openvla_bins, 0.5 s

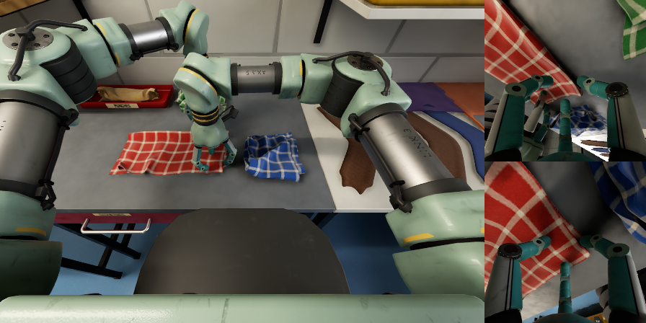R -82 -7 530, 0 62 78, 32 74 -59, 53, tips 0 -34 147, 30 17 147, -30 17 146. L -107 -133 573, 5 76 65, 14 -65 75, 44, tips 0 30 147, 26 -15 146, -26 -15 146. Base. Head 0 52. Camera 1208, 0 -62 -79

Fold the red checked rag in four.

128 127 128 128 128 128 5 128 145 122 107 116 119 148 116 120 128 128 128 128 128 128 80 128 128 128 128 128 128 128 128 128 128 128 128 128 128
